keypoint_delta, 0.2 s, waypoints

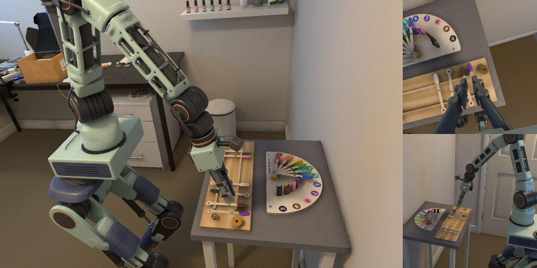R 18 569 581, 27 96 -4, -19 1 -98, 14. Base. Camera 648, -5 54 84, 100 10 0

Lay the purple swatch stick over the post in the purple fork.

R492523496500500499500500499 B500500500
